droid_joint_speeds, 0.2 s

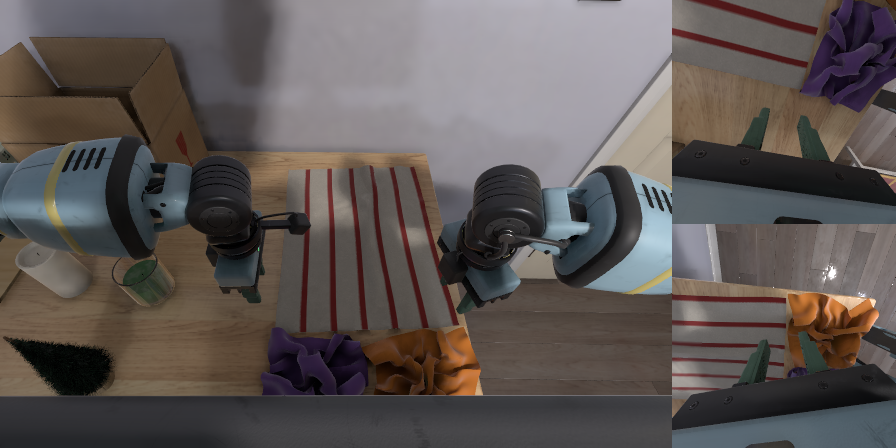R joints 81 47 -78 122 -109 94 -35, 383 -193 909, 0 -2 -100, -95 -30 0, 41. L joints 98 36 -98 115 78 -81 -9, 402 131 906, 0 0 -100, -100 -2 0, 40. Torso joints 475. Base. Head 0 51. Camera 142 0 1389, 62 0 -78, 0 -100 0

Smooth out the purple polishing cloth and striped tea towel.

[-0.12, 0.03, 0.05, -0.15, -0.07, -0.10, 0.42, 0.62, -0.09, -0.17, -0.03, -0.13, -0.09, 0.04, 0.06, 0.64, 0.000, 0.000, 0.000, 0.00, 0.00, 0.00]
